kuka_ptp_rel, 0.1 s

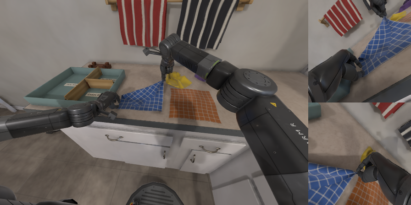R joints 99 -1 -84 46 70 -76 43, 643 36 96, -11 -1 -99, 99 9 -11, 0, tips 9 45 121, 17 50 123, 7 45 63, -10 43 56, -22 42 51. L joints 89 78 -103 134 12 -52 84, 470 273 21, 47 -4 -88, -88 6 -47, 3, tips 15 -34 125, 16 -60 126, 6 -44 75, -10 -40 66, -21 -39 60. Torso joints 298. Base. Head 8 42. Camera 93 14 427, 71 10 -70, 14 -99 0

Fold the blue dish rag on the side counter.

R: PTP_REL {A1 0.84, A2 0.06, A3 0.02, A4 0.72, A5 0.33, A6 -0.64, A7 0.54}
L: GRIP(12.1)
